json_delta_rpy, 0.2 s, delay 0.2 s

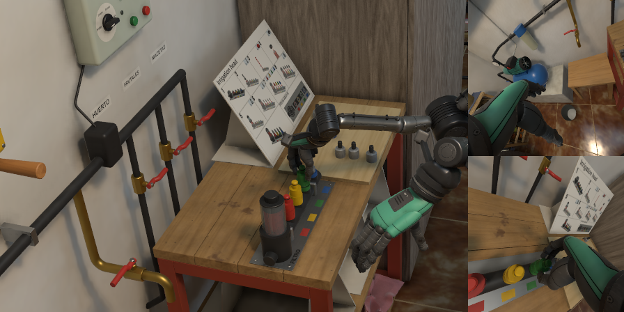R 558 -282 856, 1 2 -100, 47 -88 -1, 29, tips 14 25 124, 24 69 126, 6 68 125, -10 42 56, -22 42 51. L 428 305 1074, -1 0 -100, -99 -17 1, 96, tips 15 12 123, 21 -106 124, 4 -106 125, -13 -107 122, -28 -104 102. Base. Camera 594 1346 1970, 7 -84 -54, -99 -1 -11

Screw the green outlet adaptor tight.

{"right": {"position": {"x": -0.3, "y": 0.2, "z": 0.4}, "rotation": {"roll": -0.1, "pitch": 0.3, "yaw": 24.0}, "grip": 0.34, "ring": {"ring_x": 0.0, "ring_y": 0.0, "ring_z": 2.0}, "little": {"little_x": 1.0, "little_y": -1.2, "little_z": 4.3}}}
